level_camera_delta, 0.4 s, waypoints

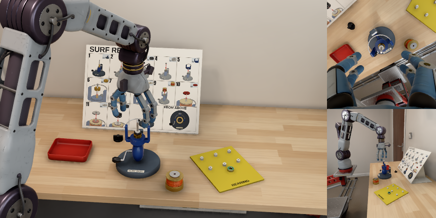R -80 754 1274, -1 100 0, 82 1 -58, 92, tips 18 -54 147, 18 53 146, -18 54 147, -18 -53 146. Camera 952, 1 50 87, 100 -1 0

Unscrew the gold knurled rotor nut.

R500546500500500500501t500500500i500500500m500500500r500500500
